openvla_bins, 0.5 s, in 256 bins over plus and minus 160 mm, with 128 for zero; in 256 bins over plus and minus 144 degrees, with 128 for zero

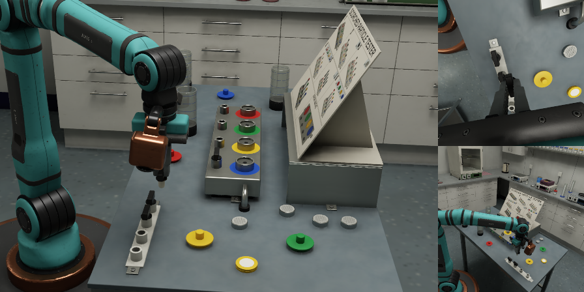R -122 50 1302, -2 90 43, 100 5 -5, 11. Base. Camera 753, 2 -90 -44

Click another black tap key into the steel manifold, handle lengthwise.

169 80 199 128 128 128 0 128 128 128
